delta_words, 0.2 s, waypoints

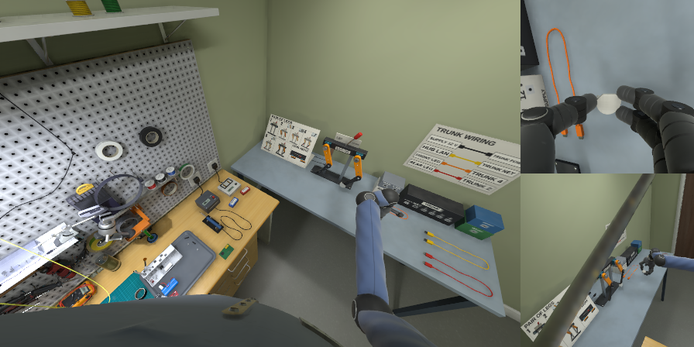R 678 884 511, 38 90 19, -71 42 -57, 25, tips 0 -25 176, 15 22 177, -15 23 177. Base. Camera 960, 0 73 69, 100 0 0

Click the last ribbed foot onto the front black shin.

R left 36 up 12 away 39 ccw 5 tipright 8 close 15t500504498i500498499m500495499 B500500500
